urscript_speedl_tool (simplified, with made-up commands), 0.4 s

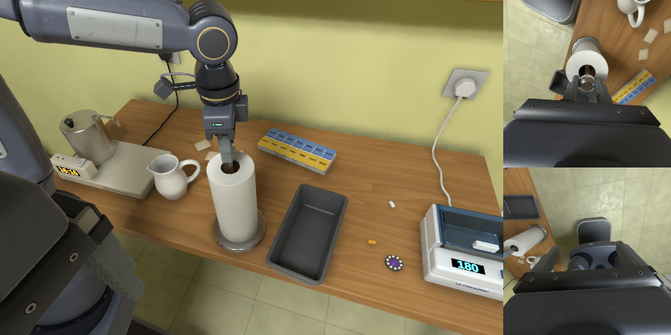R -116 190 20, 0 100 0, -37 0 -93, 110. L -65 388 413, 0 100 0, 1 0 100, 30. Camera 675, -3 73 68, 100 5 0

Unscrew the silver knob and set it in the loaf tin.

right: speedl(in_tool([0.000, 0.000, 0.000, 0.00, 0.00, 0.00]), a=5)
right: rq_move(0)
left: speedl(in_tool([-0.009, 0.000, -0.035, 0.00, 0.00, 0.15]), a=5)
left: rq_move(200)
